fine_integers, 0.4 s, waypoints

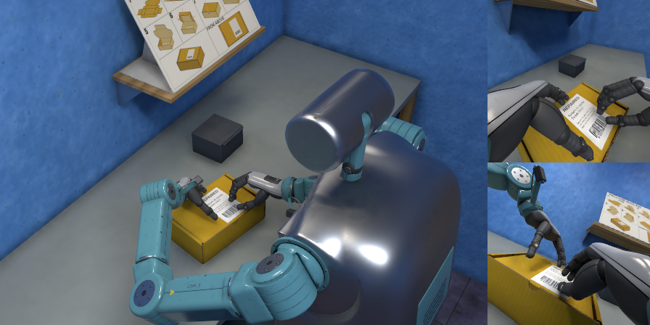R 416 -127 943, 55 36 -75, 82 -7 57, 13, tips 16 34 124, 21 62 126, 5 62 125. L 473 -71 952, -45 -46 -76, -80 58 12, 96, tips 15 10 124, 21 -104 125, 5 -101 126. Base. Camera -299 869 2138, 43 -62 -65, -82 -57 -1
41587,-12720,94282,19351,20240,10267,1323,1555,3410,12393,2145,6235,12556,462,6231,12529,47310,-7064,95227,11602,-21621,2719,9600,1530,1028,12358,2137,-10383,12465,493,-10150,12550,0,0,0

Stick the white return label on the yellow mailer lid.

41901,-13785,95253,19412,20275,10214,3835,1343,1231,12453,2145,7085,12556,362,7081,12529,47396,-6530,96674,11717,-21549,2559,9600,1508,962,12350,2130,-10406,12435,-43,-11188,12356,0,-1,0
